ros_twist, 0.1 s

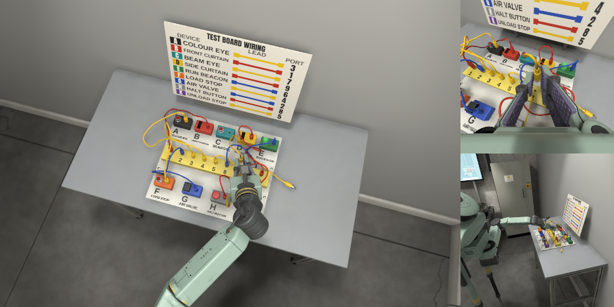R 739 349 1019, 71 40 -59, 50 -87 0, 13. Base. Camera 427 237 2020, 31 15 -94, 42 -91 -1

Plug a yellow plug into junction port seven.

twist: {linear: {x: 0.002, y: 0.023, z: -0.157}, angular: {x: -0.01, y: -0.01, z: 0.05}}
gripper: {position: 0.008}
cmd_vel: {linear: {x: 0.000, y: 0.000}, angular: {z: 0.00}}
